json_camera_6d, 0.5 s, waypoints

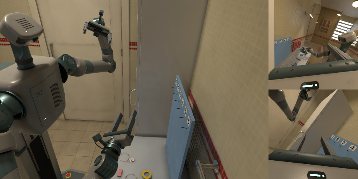R -33 117 822, 27 -62 74, 82 -25 -51, 70. L -197 -286 947, 15 57 -81, -88 -30 -37, 128. Camera 952, 1 -85 -52
{"right": {"position": [-0.033, 0.117, 0.822], "rotation": [-0.505, -0.745, -0.437, 0.819, -0.253, -0.514], "gripper": 0.070}, "left": {"position": [-0.197, -0.286, 0.947], "rotation": [0.453, -0.764, -0.460, -0.879, -0.297, -0.372], "gripper": 0.128}}

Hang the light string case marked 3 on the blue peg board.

{"right": {"position": [-0.055, 0.246, 0.794], "rotation": [-0.185, -0.684, -0.706, 0.781, 0.334, -0.528], "gripper": 0.070}, "left": {"position": [-0.197, -0.286, 0.947], "rotation": [0.451, -0.764, -0.461, -0.880, -0.296, -0.371], "gripper": 0.128}}
